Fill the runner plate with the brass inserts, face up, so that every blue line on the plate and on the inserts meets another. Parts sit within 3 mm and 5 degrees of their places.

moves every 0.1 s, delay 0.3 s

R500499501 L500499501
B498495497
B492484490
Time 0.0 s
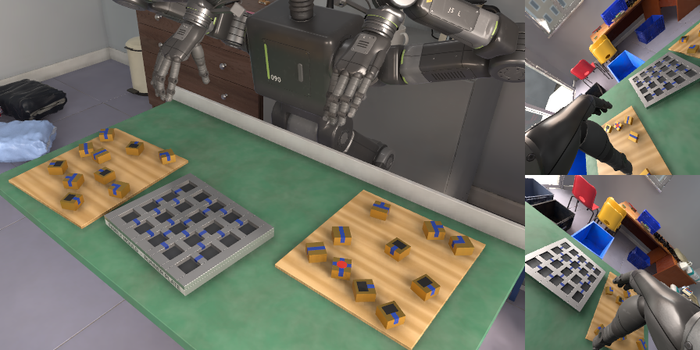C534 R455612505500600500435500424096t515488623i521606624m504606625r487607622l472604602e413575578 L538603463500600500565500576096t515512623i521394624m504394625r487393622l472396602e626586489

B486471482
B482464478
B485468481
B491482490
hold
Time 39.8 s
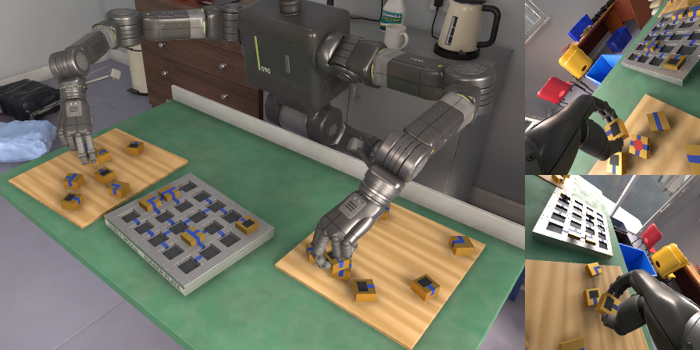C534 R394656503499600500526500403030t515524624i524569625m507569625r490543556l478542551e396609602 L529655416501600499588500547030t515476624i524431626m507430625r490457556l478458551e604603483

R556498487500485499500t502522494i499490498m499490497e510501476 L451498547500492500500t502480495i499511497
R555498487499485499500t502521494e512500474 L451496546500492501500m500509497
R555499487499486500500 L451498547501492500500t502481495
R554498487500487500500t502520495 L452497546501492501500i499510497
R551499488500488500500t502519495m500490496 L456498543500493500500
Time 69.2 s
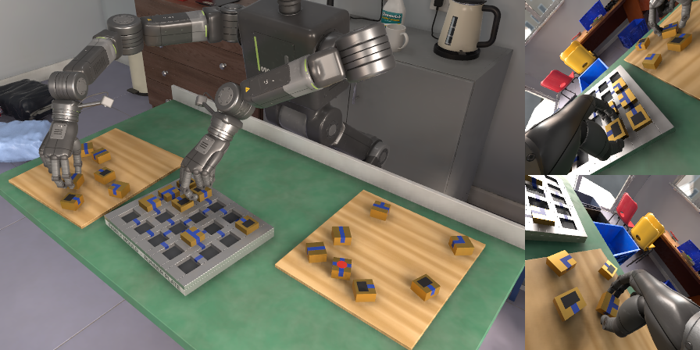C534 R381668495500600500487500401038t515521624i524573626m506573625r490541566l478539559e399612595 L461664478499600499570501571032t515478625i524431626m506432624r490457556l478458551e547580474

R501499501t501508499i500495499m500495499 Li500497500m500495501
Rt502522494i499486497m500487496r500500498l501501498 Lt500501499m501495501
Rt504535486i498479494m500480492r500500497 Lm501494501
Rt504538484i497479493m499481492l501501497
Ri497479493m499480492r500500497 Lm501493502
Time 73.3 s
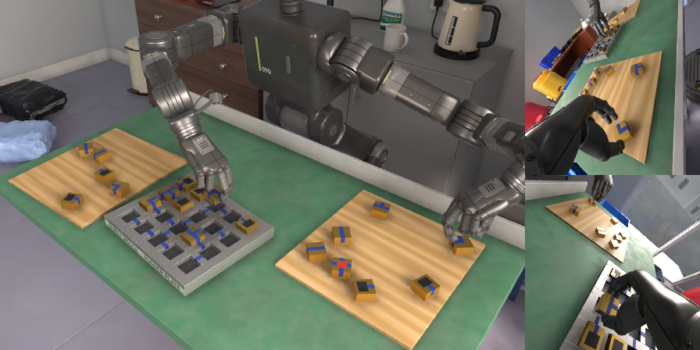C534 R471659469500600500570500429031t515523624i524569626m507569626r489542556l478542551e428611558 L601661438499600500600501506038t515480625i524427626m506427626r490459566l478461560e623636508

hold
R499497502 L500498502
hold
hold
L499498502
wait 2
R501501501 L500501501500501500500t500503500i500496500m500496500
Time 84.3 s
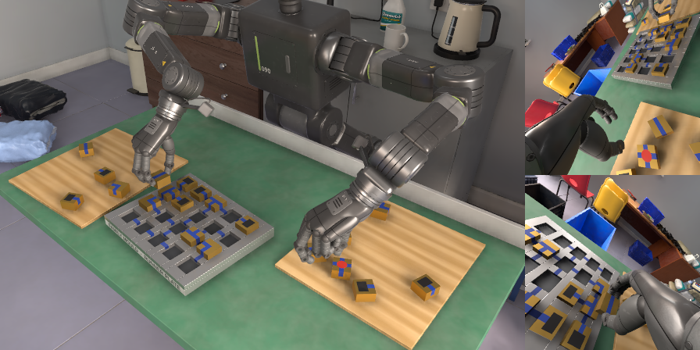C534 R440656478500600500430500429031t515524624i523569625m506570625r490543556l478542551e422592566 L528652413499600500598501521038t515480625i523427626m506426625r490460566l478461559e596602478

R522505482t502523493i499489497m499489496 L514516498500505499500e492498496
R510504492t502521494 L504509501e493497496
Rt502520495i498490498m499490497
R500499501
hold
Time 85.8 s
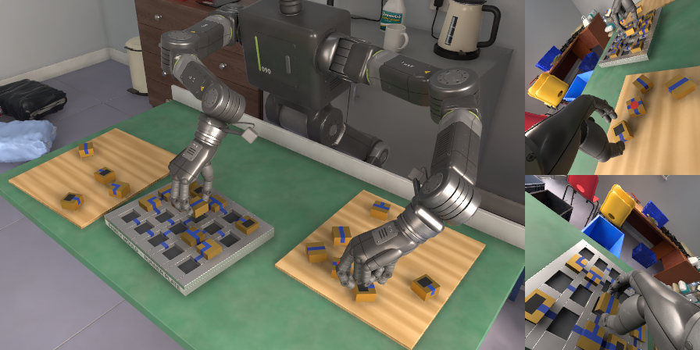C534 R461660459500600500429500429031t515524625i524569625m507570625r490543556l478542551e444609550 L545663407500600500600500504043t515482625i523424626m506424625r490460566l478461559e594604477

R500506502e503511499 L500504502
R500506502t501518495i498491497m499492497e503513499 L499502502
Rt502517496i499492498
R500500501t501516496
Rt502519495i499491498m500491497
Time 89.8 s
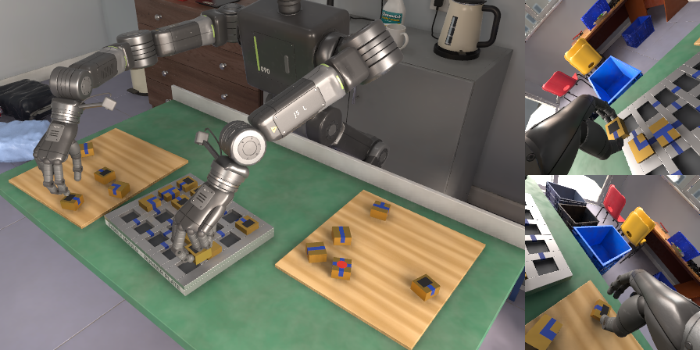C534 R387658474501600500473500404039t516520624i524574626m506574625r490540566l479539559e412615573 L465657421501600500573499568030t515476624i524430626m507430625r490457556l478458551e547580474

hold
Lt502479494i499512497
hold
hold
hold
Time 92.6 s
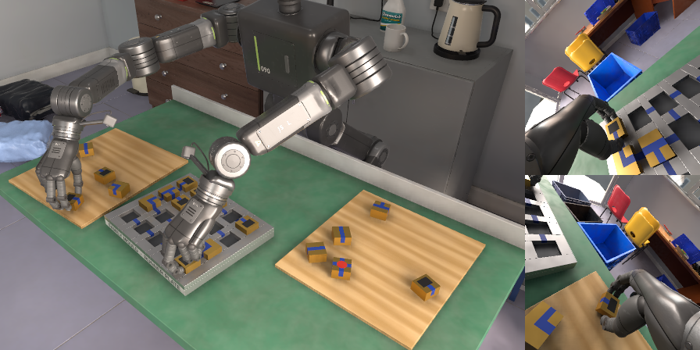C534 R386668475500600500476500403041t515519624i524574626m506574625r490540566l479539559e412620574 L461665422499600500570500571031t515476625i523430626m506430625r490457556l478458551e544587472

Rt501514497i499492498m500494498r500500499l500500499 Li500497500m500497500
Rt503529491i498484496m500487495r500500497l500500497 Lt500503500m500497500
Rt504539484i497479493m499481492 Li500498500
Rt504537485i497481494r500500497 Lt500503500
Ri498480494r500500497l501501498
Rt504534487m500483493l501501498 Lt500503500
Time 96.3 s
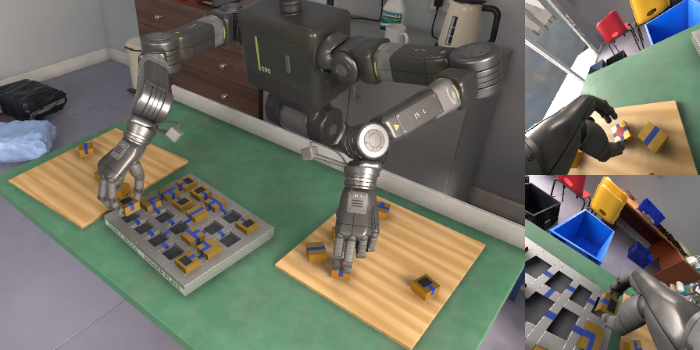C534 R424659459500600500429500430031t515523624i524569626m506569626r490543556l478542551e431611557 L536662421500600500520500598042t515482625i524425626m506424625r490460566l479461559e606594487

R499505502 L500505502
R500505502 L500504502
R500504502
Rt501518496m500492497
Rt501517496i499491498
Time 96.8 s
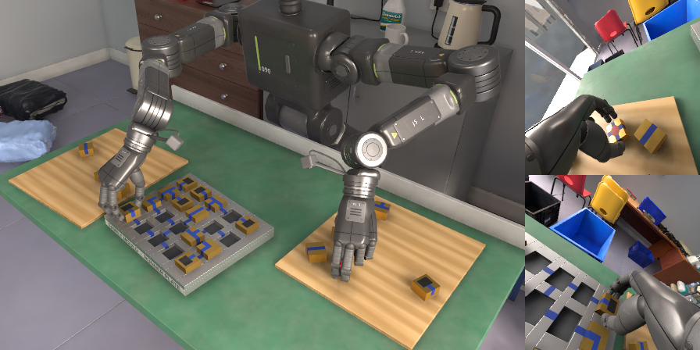C534 R424664459500600500429500430031t515523624i524569626m506569626r490543556l478542551e431614556 L536667421500600500521500598044t515483625i524423626m506424625r490460566l479461559e606595486

L501499501
Rt501516496
hold
hold
R500500501t501509499i499496499m500496499 Lt500494500i500506500m500505500
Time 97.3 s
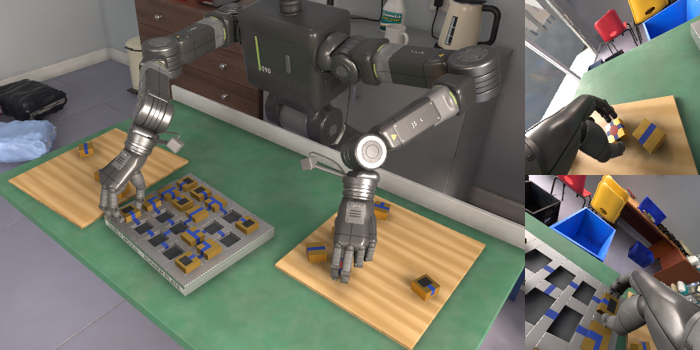C534 R424665459500600499429499430031t515523624i524569626m506569625r490543556l478542551e431615557 L536668421500600500521500598044t515483625i524423626m506424625r490460566l479461559e606596486

Rt500501500i500500501m500500501
Rt500499500i500501500m500501500 Lt500494500m500505500
Rt500499500i500502500m500502500 Lt500495500i500505500m500505500
Rt500499499i500503499m500503499 Lt501492498i500504499m500503499
Rt500498500i500504500m500503500 Lt502477493i499511497m500510496r500500497l500499498
Rt500497500i500504500m500503500 Lt504464486i498518495m499516494l500500497
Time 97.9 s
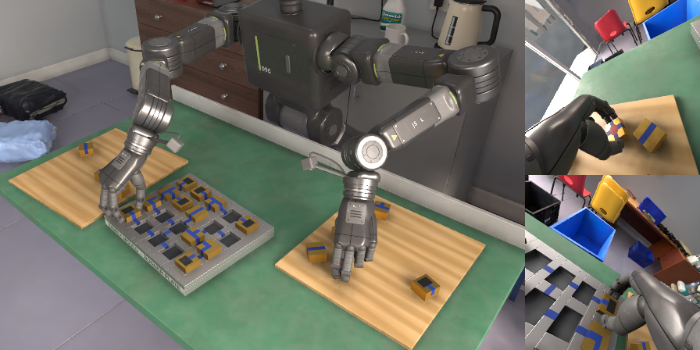C534 R424665459500600499429499430034t515521625i524569626m506570626r490543556l478542551e431615556 L536668421500600500521500598034t515478625i524429626m506428625r490460566l479461559e606596486

Ri500504500 Lt504463485i498519494m499516493r500500497l501500497
Lt504462485i498521494m499518493r500500497l501500497
R500500501t501497500m500501500 Lt504463485r500500497
R500499501 Lt504466487i497519494m499517494l500500498
R500499501i500499500m500501500 L500499502t503471489i497516495m499514495r500500497l500500498
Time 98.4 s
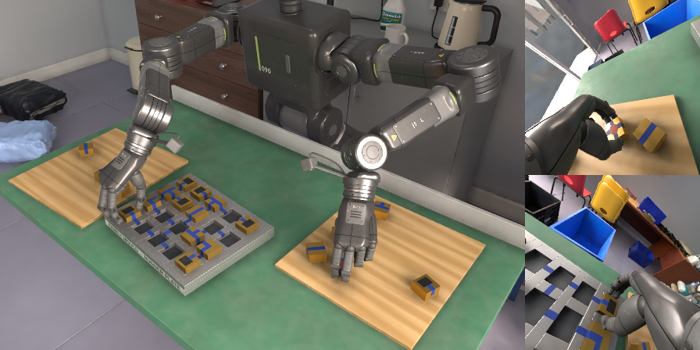C534 R423665459500600500429500430039t515520624i524573626m506573625r490543556l478542551e431615556 L536668421500600500521500598030t515475624i524430625m506430625r490460563l479461557e606596486

R500494501 L500498502t503476492i498513496m499511496l500500498
R500486501t500503500i500498500m500499500r500497510l501497508 L500497502t502480494i499511497m500509497r500499497l500499498
R496476509500502500500t500510499i499496499m500495499r500497509l501498507 L500492502t502481495i499510497m500508497l500499498
R488469522500504500500t501517497i499493499m500492498r500499504l501499503 L500483502i499510498
R478470535500506500500t500499500i500501500m500501500r500500502l500500502e467482525 L489475505500502500500t502480495r500499499l500499499
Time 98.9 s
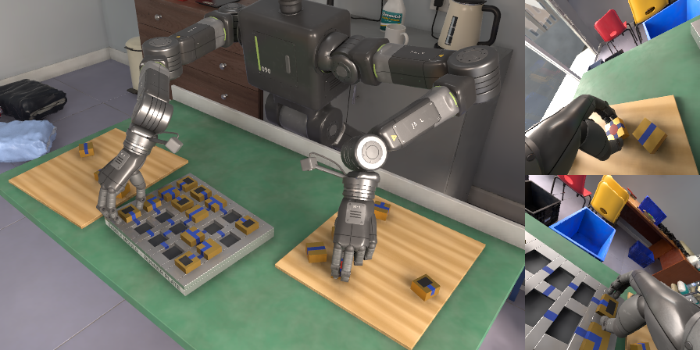C534 R423664459500600500429500430042t515518624i524574626m506574625r490543556l478542551e432615556 L536668421500600500521500598030t515476624i524430625m506430625r490460559l479461553e606596486

R472479544500507500500t500494501r500500502l500500502e462485532 L470471512500506500500t503476493i499512497m500511497
R469488549500508500500r500500502l500500502 L453475518500509500500t503473491i498514496m499512496r499499499l500499499
R469495551500508499500i500501500r500500502l500500501 L443483521500511500500r499499499
R469497551500509499500 L440490521500512500500t503474492m499512496
R469499552501509499500e472498540 L439494522500512500500r500498499
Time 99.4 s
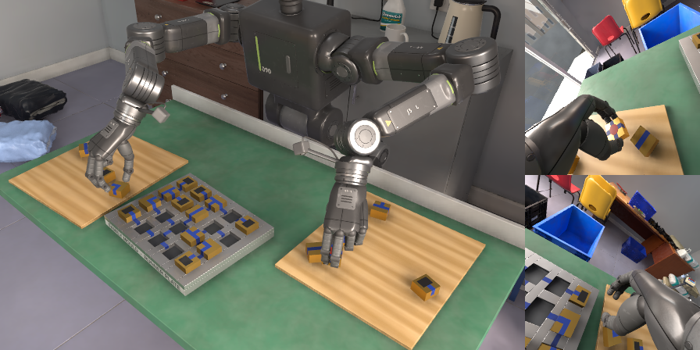C534 R415652473499600499423499436035t515522624i523573625m506573625r490540565l479539559e419607565 L529659424500600500526500597030t515476624i524430625m507430625r490459557l478459551e603591486

R469499551501509500500e476497540 L440496522500512501500
R469499551501509500500e478499543 L439497522500513501500
R470499551500509500500e481501542 L440497522500513501500
R469500551501509499500e484501543 L440497522499513501500t503476493i499513497m500511496e453496493
R469501550501508500500e486502543 L440497522499513501500e458507490
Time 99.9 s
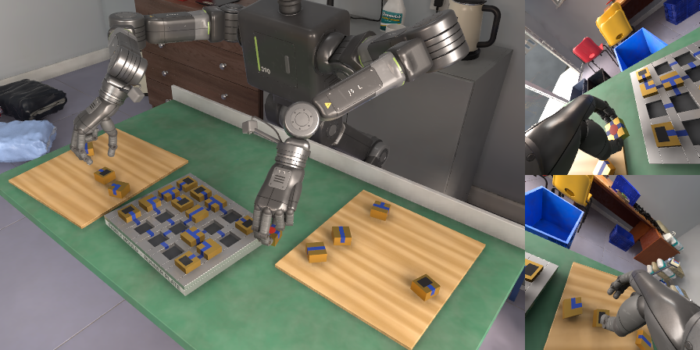C534 R400652495500600499415499447038t515521624i523573625m506573625r491540566l479539559e403606587 L501656433501600500543499590030t515476624i523430625m506430625r490457556l478458551e581576480

R470504550501508500500e489504543 L441498521500512501500e459515489
R472509546500507500500e492506541 L444498520500511501500e460518491
R475515540500506500500e494508536 L448498519500509501500t502477494m499510497e461516494
R482520530500505500500 L458500515499507501500t502478494i499512497e465511498
R492519516 L473504509499505500500e475507500
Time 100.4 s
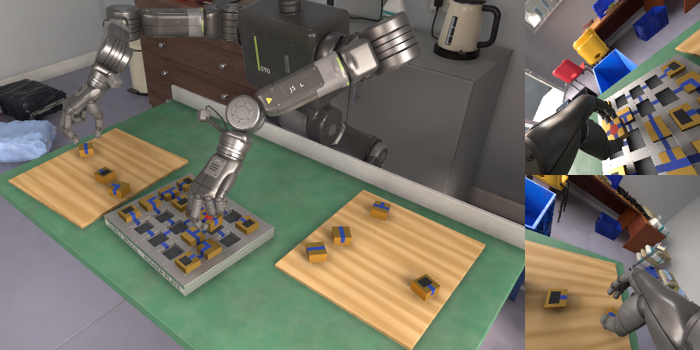C534 R383653522500600500408499462038t515521624i523573625m506573625r491540566l479539559e395607609 L468656444500600501564499577030t515476624i524430626m506430625r490457556l478459551e558576475

R498512506500502500500 L487504505t502479494
Li498511497m500509497
L501498500500500501500t501480494
hold
Lt501479494
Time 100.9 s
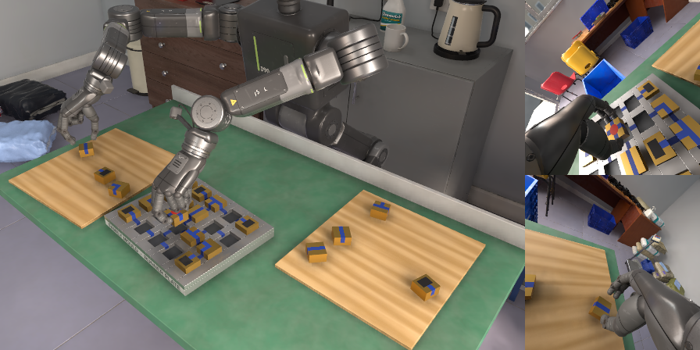C534 R376661533500600499405500468038t515521624i523573625m506573625r491540566l479539559e393611621 L451658450501600500571500570030t515476624i524430626m506430625r490457556l478459551e543581474

Lt502477493i499512497m500510496
Lt502475493i499513497m500511496
R501499500 L501499500t503475492
L502499500i499513496
R501499500
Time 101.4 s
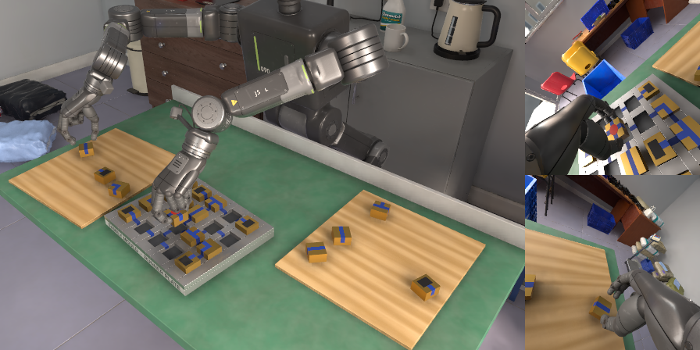C534 R377661533500600500405500468038t515521624i523573625m506573625r491540566l479539559e393611621 L452658450500600500571500570030t515476624i523430625m506430625r490457556l478459551e543581474

Lt502476493
hold
hold
R501503500t500496500i500504500m500503500 L500502501
R502507500500499500500 L500506502
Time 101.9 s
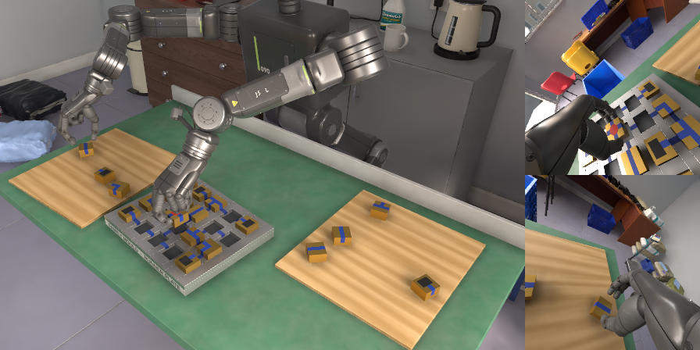C534 R377661532500600500405500468038t515521624i523573625m506573625r491540566l479539559e393611620 L452658450500600500571500570030t515476624i524431625m507430625r490457556l478459551e544581474

R502510501t500497500i500503500m500503500 L501508502
R501509501 L501506502
R501509501 L501505501
R501507501 L501505501
R501505501 L501506500
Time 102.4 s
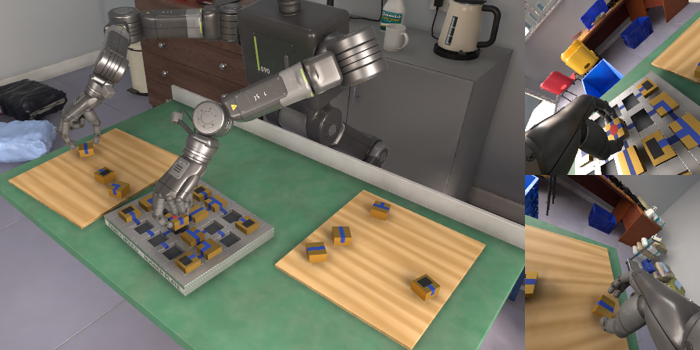C534 R377664532500600500406500467045t515517624i523577625m506576625r491540566l479539559e393612620 L452661450500600500571500570030t515476624i524431625m507430625r490457556l478459551e543582473

R500503500 L501506501
hold
L500501501
Lt504476493
hold
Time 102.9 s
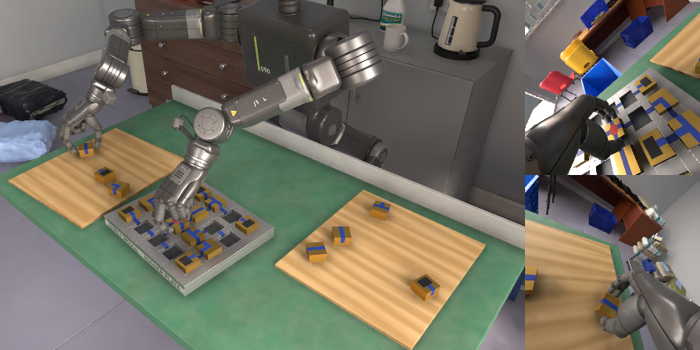C534 R377668532500600500406500467045t515517624i523577625m506577625r491540566l479539559e393614620 L452665450500600500571500571030t515476624i524431625m507430625r490457556l478459551e542584473

hold
R501499501
Rt500504500i500498500m500497500 L501499501t502481495i499509498m499508497
Rt500506500i500495500m500495500 Lt501494499i499503499m500503499
Lt500501500i500499500m500499500
Rt500505500i500495500m500495500 L500499500t500502500i500499500m500499500
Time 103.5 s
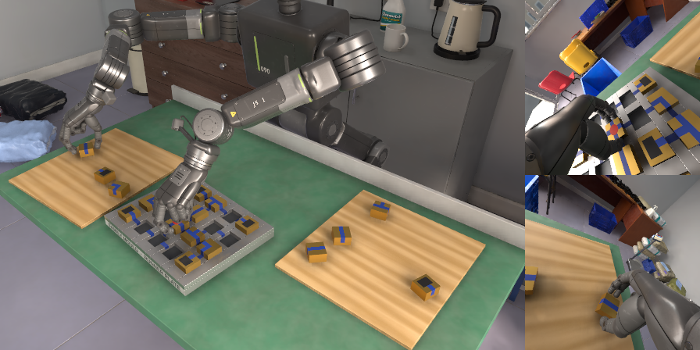C534 R377668532500600500406500467045t515517624i523577625m506577625r491540566l479539559e393614620 L452665450500600500571500570030t515476624i524431625m507430625r490457556l478459551e542584473

Rt500499500i500496500m500495500 Lt500502500i500499500m500498500
Ri500496500 Lt500502500i500498500m500498500
Rt501515497i499494499m500494498r500500499l500500499 L501499501t500502500
Rt503531490i499488497m499489495r500500497l500500497 Lt500503500
Rt504542483i498483495m499484493l501500497 Li500501500
Rt504539484i498483494m499483493r500500497 Lt501503500i500501500
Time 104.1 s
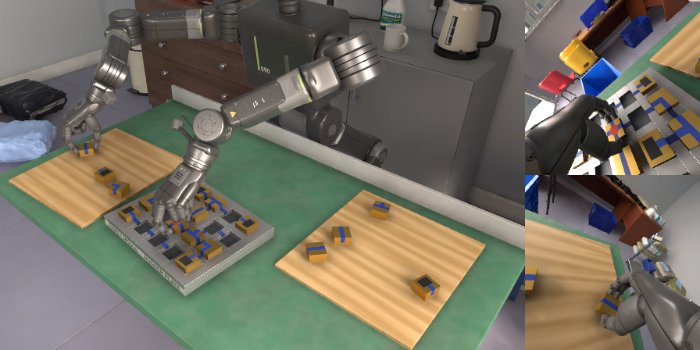C534 R377668532500600500406500467034t515521625i524571625m506570626r491540566l479539559e393614620 L452665450500600500571500570035t515478624i524428625m507428625r490457556l478459551e542584473

Ri498480494m500481493r500500497l501501498 L501498500
Rt503536486i498481494m500482493l500500498
Rt503532488i499483495m500484494r499500497l500500498 L500496500t500503500
Rt502528491i499486496m499486495r499500497l500500498 L500490500
R501496500t502523493i499489497m499489496l500501498 L503482500500501500500
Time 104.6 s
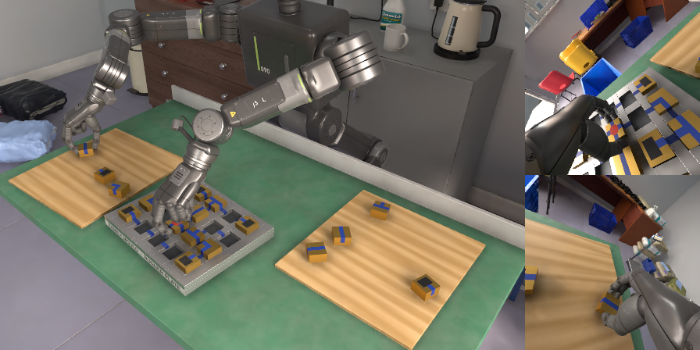C534 R377668532500600500406500467030t515525624i523570625m506569625r491540562l479540556e393615620 L452665450500600500571500570037t515479624i524428625m507427625r490457556l478459551e542584473

R501488500t501520495i499491498m499491497r500501497l500501498 L517473500500504500500t500500501r500502504l500501503
R504478497500499500500t501517496i499492498m499492498l500501498 L533469499500508500500t500499500i500499500r500501503
R518472482500497500500t501516496 L548474498500511501500t500498500r500502507l501502506
R533472465500494500500t501518495r500501499l500501499e505487464 L556485497500513500500r500500504l501501503
R544480452500492500500t502521495i499490498m500490497e508489452 L560493496501514500500r500500504
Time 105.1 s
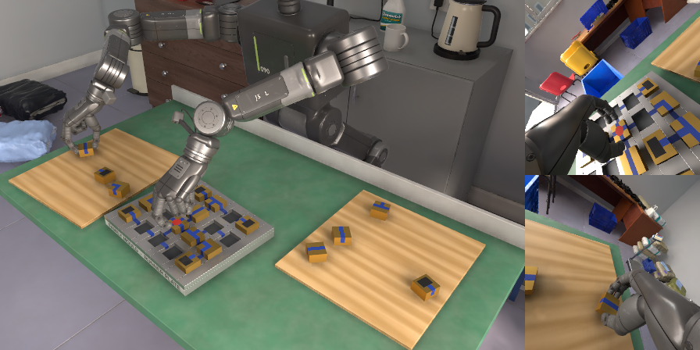C534 R377667532500600500406500467031t515524624i524570625m506570625r490540558l478540553e393614620 L453659450500600500573500569039t515482624i524428625m507427625r490457556l478459551e545581473

R546486448500491501500t502524493i498489497m500488496r500502499e512492448 L560496496501515500500r500500502l500500502
R547495449500491500500t503526492i498487497m500487495e516497446 L559499497501515500500r500500502
R547494448500490500500e520497447 L559498498500515499500
R547497450500490500500t502525493e523499449 L559499499500515499500r500500502l500500502
R547498450499490500500i499488497m499488496e527500450 L559499498500515500500r500501501
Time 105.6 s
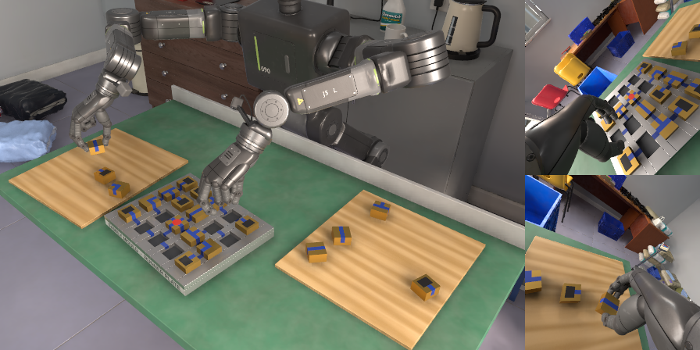C534 R392657515500600500409500458031t515524624i524570625m506570626r490542556l478542551e396609604 L480652448499600500586500551038t515480624i524427625m507427625r490458563l479461556e577585474

R547498449499490500500e531501451 L559499498500515500500r500501501
R547498449499490500500t502523493i499489497m500489496e536501452 L559500498500515499500r500501501
R547499449499491500500t502521493m500490496e540501454 L559503498500514499500
R546498449499491500500t502520494i499490497e545501456 L558505497500514499500
R543499453499492500500m499490497e547502459 L552512498501512499500
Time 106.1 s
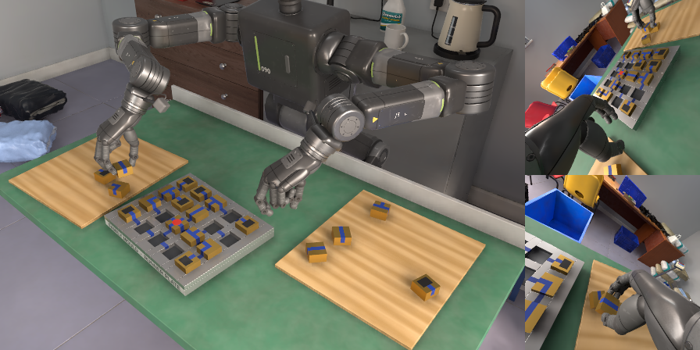C534 R416656489500600500418500443031t515524625i524570625m506570625r490543556l478542551e408608578 L510651446499600500596501527038t515480624i524427625m507427625r490459565l478461559e605604484

R537499459499493500500t502524493i499489497m499489496e546502466 L542517498501510499500
R525502472499495501500t502528491i498487496m499487495 L526519500500507499500
R515504484t502529490i498486496 L512516501500504499500
R505504494499499500500 L503509502
Rm500486495
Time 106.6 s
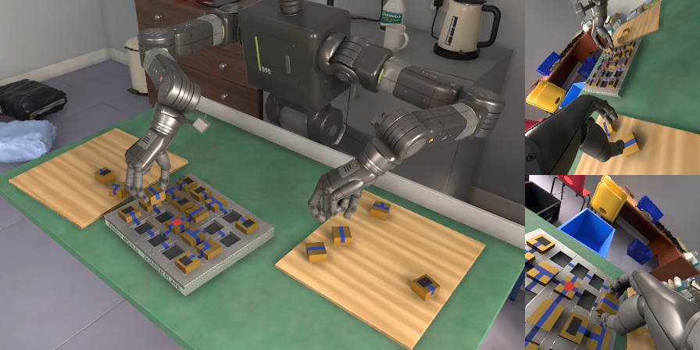C534 R437656466500600501427501432031t515524624i524569625m506569625r490543556l478542551e430609557 L535656445499600500600501507038t515480624i524427625m507427625r490460566l478461559e617622495

Rt503530490
hold
Rt502528490m500487495
Rt502527492i499487497
Rt502526492i499488497m500488496 L500498501
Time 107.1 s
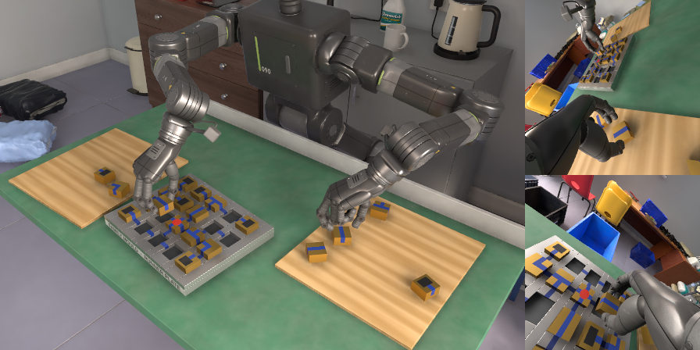C534 R443659459500600500429500429030t515524624i523569625m506569625r490543556l478542551e436611553 L539661445499600500600501502038t515480624i524427625m507427625r490460566l478461559e618624496

R499497503t502525492 L499498502
Rt502524493m499489496
Rt501522493i499489497
Rt501522494 L500498501
hold
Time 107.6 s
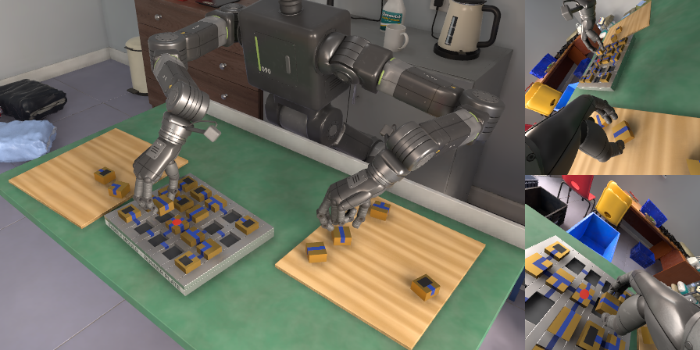C534 R443658459500600500429500429031t515524624i523570625m507570625r490543556l478542551e436611554 L539661445500600500600500502038t515480624i524427625m507427625r490460566l478461559e618624496

Rt502523493i499488497
R500501501 L500500502t500503500i500496500m500497500
R500505501t502525492m500488496 L501504501
R500508501t502526492i499487497 L501508501
R500507501t502527492 L501510501
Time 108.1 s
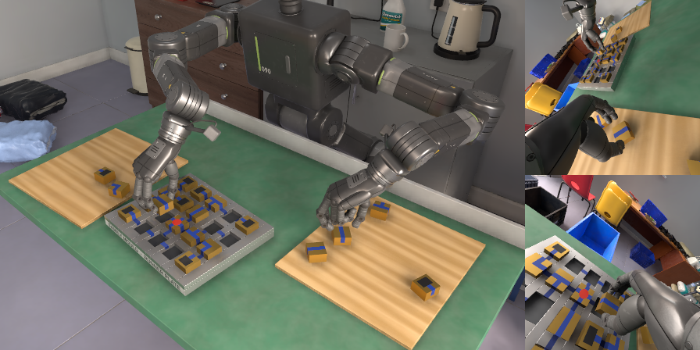C534 R443658459500600500429500429031t515524624i523569625m506569625r490543556l478542551e436610554 L539661445500600500600500502038t515480624i524427625m507427625r490460566l478461559e618624496

R500506501m500487495 L500509502
R500505502t502526492 L500507502
R500505502t502524493i498488497m499488496 L500505501
R500506502 L500504501
R500505502t502522493i498490497m499489496 L500502501
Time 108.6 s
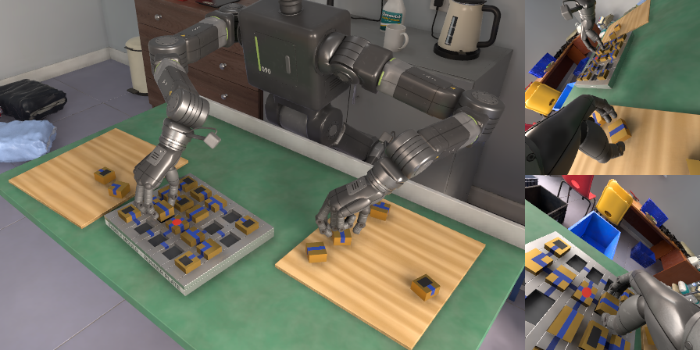C534 R442663459500600500429500429031t515524624i524569625m507570625r490543556l478542551e436613553 L540666445499600500600500502044t515483624i524423625m507424625r490460566l478461559e618625497

R500501501t502522494
Rm500490496
Rt502524493i499488497m500489496
Rt503526492i499487497m500487496
R500500501t502520495i499490498m500490497 Lt500496500i500503500m500503500
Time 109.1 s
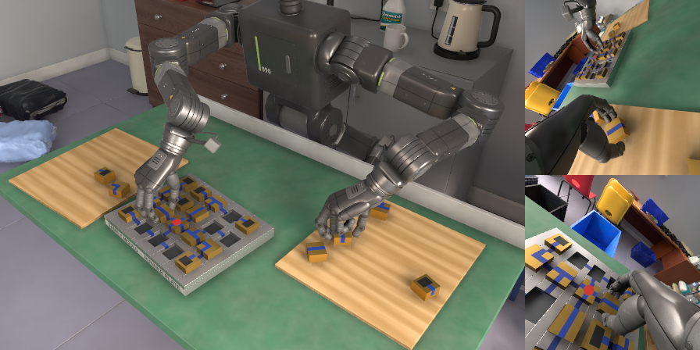C534 R442665459500600500429500429031t515524624i523570625m506569625r490543556l478542551e436614554 L540668445500600500600500502044t515483624i524423625m507424625r490460566l478461559e618625497

Rt501507499i500497499m500497499 Lt500494500i500505500m500505500
Rt500499500i500501500m500501500 L500499501
Rt500499500i500502500m500502500 Lt500496500i500505500m500505500
Rt500498500i499502500m500502500 Lt500496500i500505500m500505500
Rt500498500i500502500m500502500 Lt500501500m499500500
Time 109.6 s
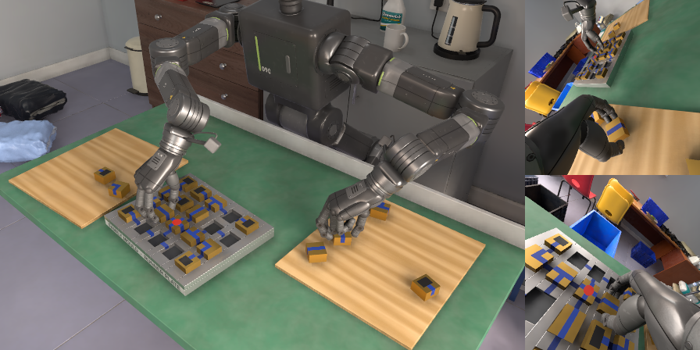C534 R442665459500600500429500429032t515523624i523570625m507570625r490543556l478542551e436614553 L540668445500600500600500502037t515479624i524426625m507427625r490460566l478461559e618625497

Rt500498500i500502500m500502500 Lt501486497i499506499m499507498r500500499l501500499
Rt500498500m499502500 Lt503471490i498512496m499513494r500500497l501500497
Rt500497500m499502500 Lt504460483i497518494m499519492
Ri500501500 Lt504462484r500500497
R499499501 Lt504462484i498520494m500520492r500500497l501500498
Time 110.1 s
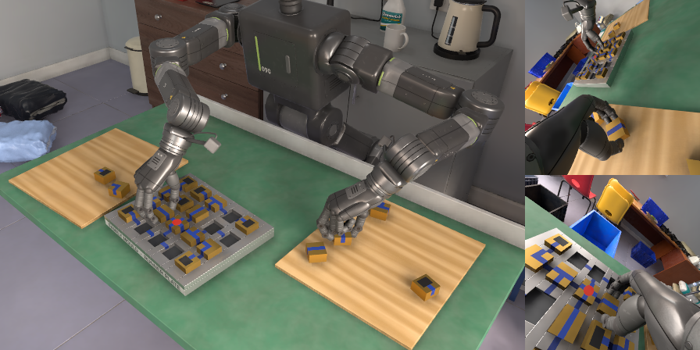C534 R442665459500600500429500429036t515522624i523573625m507573625r490543556l478542551e436614553 L540668445500600500600500502032t515477624i524430625m506430625r490460566l479461559e618625497

Rm501500500 Ll501499498
R500497501t500498500 L500499502t503465486i499519495m500518493r500500497l500499498
R500491502 L500498502t502469489i498516496m499516495r500500497l500500498
R500481503m500499500 L500496502t502473491i498514496m498514495l500500498
R497467509500499500500i500499500r500499502l500499501 L500488502t501478493i498511497m499512496r500499497l500500498
